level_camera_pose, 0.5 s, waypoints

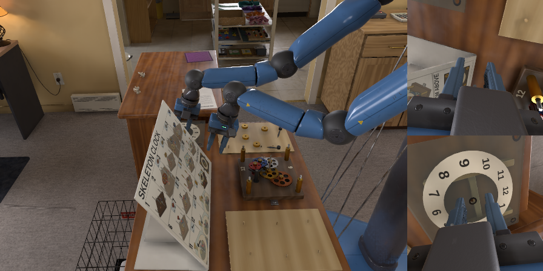R -105 712 1048, -28 96 1, -96 -28 4, 32. L 25 681 882, -27 96 1, 96 27 -5, 34. Base. Camera 752, -1 58 81, 100 2 0
R474678512472596501404472504032 L506670471473596501596527495034 B500500500

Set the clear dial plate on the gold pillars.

R479679508472596501404472504032
